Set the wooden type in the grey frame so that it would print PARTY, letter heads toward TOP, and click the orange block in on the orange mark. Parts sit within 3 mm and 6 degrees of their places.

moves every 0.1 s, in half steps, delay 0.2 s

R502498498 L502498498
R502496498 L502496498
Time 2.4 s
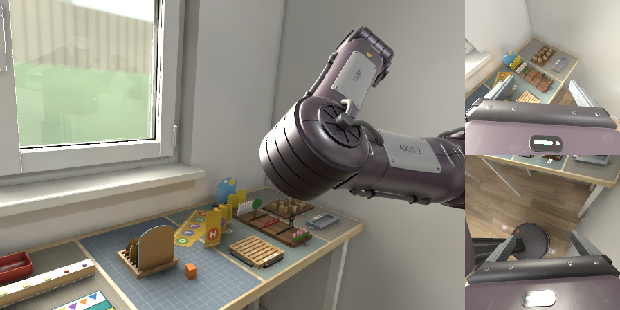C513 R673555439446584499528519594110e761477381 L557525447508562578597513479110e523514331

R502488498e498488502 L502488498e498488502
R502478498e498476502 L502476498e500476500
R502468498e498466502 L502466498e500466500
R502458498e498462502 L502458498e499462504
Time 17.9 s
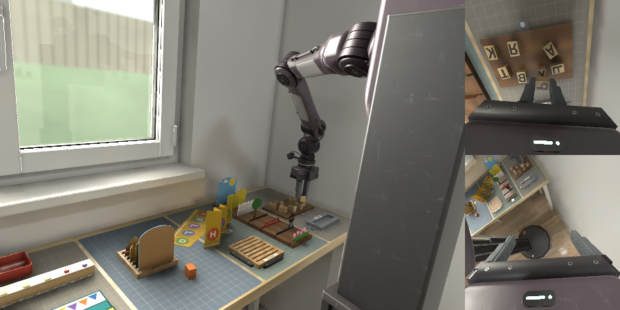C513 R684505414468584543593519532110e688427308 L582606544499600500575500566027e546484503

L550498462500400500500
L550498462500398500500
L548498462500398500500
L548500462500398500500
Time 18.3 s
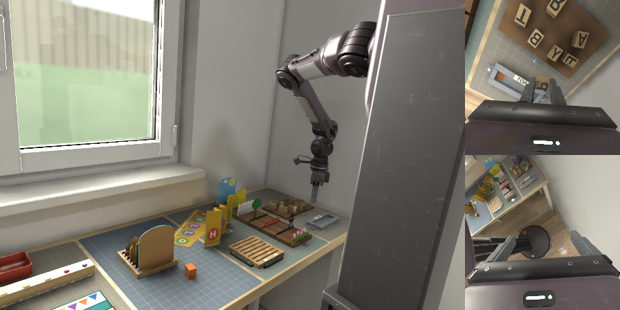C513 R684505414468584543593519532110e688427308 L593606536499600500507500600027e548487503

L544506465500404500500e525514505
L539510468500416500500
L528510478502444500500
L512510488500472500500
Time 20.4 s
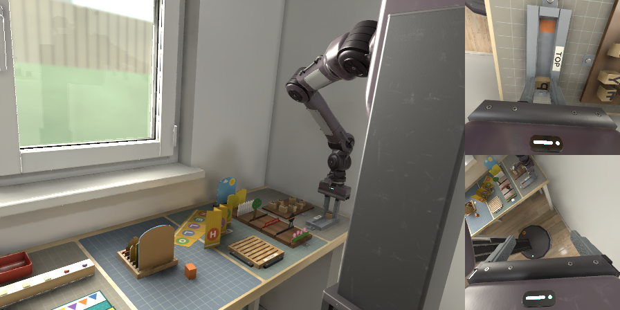C513 R684505414468584543593519532110e688427308 L606616528499600500430499571027e557495504

hold
hold
hold
L499498496
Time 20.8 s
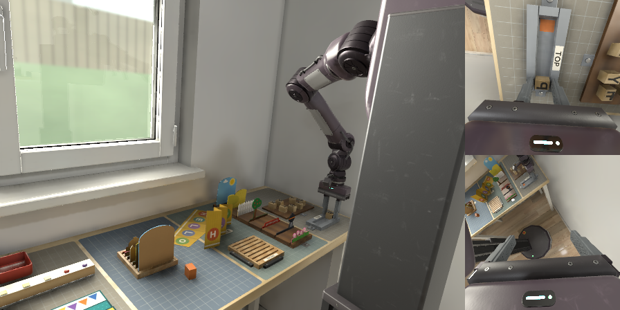C513 R684505414468584543593519532110e688427308 L606616528499600500430499571039e557495504

L499492496
L499482496
L496464501
L491446506500498500500
L477448521500490500497
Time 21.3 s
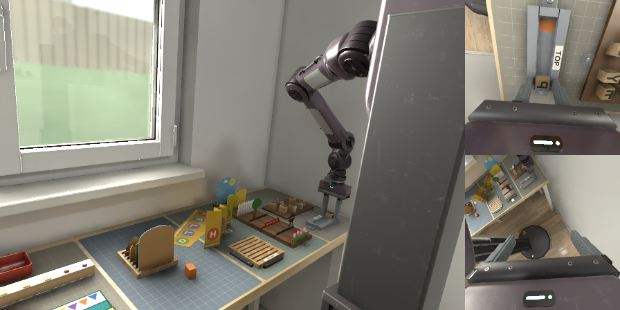C513 R684505414468584543593519532110e688427308 L606614528499600500430500572039e555493504

L455470543500480500500
L438488561500474500500
L431496568500472500500
L430498570500470500500
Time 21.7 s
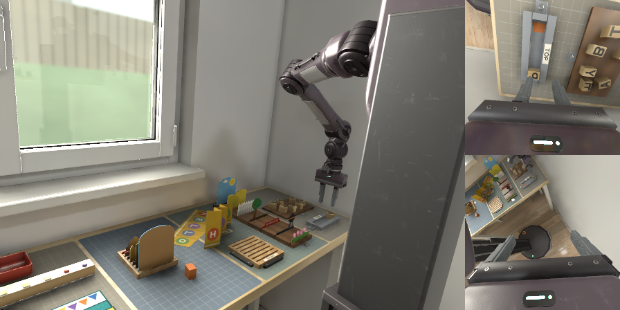C513 R684505413468584543593519532110e688427308 L598605535499600500423500564039e549489503

L428498571502470500500
L431502566502472500500e513506504
L438510561500474500500
L456512545502480500500
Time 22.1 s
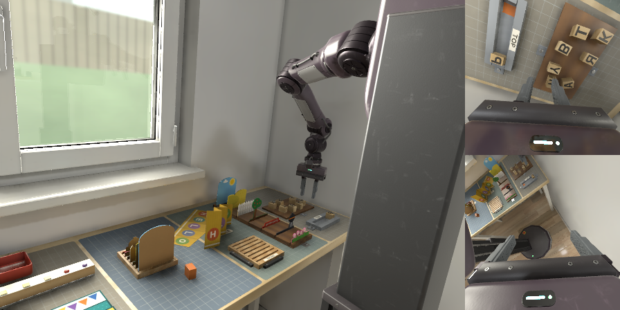C513 R684505414468584543593519532110e688427308 L583606551500600500411500545036e550489503

L474512523502488500500
L489506508
hold
L499498496
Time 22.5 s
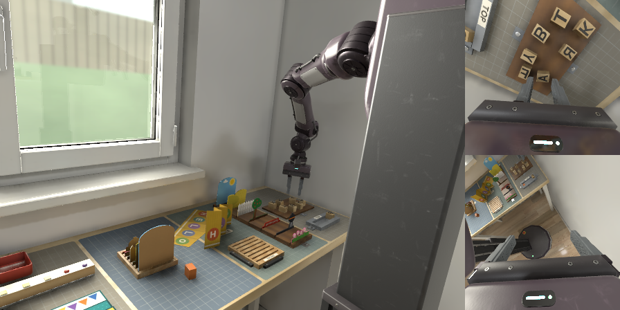C513 R684505414468584543593519532110e688427308 L575608560500600500405500533036e553493504

hold
hold
L502502498
L502510498500498502500
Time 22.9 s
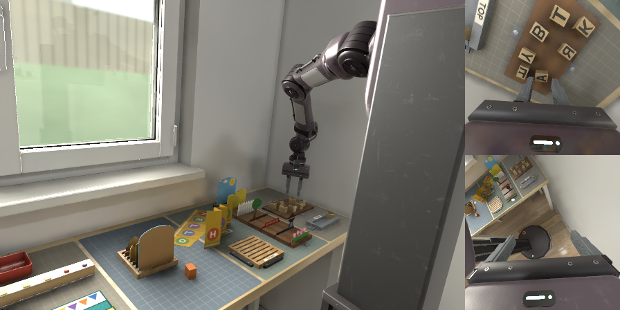C513 R684505414468584543593519532110e688427308 L574609560500600500406500533036e553493504

L502520498
L500526498
L499522496
L499514496
